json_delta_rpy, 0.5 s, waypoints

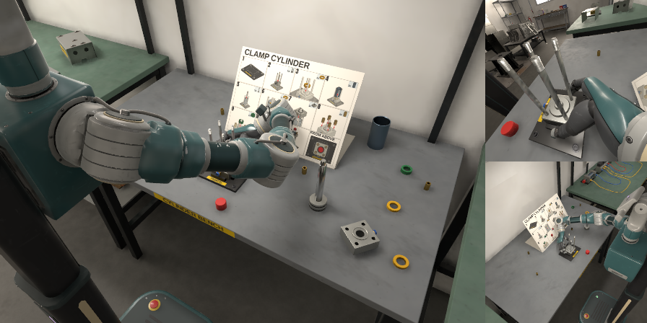R 453 -85 43, -74 2 -67, 3 100 -1, 89, tips 15 -5 124, 23 99 126, 6 99 125, -10 40 65, -21 39 59. Base. Camera -184 -584 771, 61 42 -67, 53 -85 -6

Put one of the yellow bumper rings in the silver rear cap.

{"arm": {"position": {"x": 54.3, "y": -15.6, "z": 75.0}, "thumb": {"thumb_x": -0.1, "thumb_y": 0.3, "thumb_z": 0.2}, "index": {"index_x": 0.0, "index_y": 0.4, "index_z": 0.0}, "middle": {"middle_x": 0.0, "middle_y": -0.4, "middle_z": 0.0}, "ring": {"ring_x": 0.0, "ring_y": 0.0, "ring_z": 1.2}, "little": {"little_x": 0.2, "little_y": 0.0, "little_z": 0.2}}, "base": {"forward": 0.2, "left": -0.3, "turn_left": 0.0}}
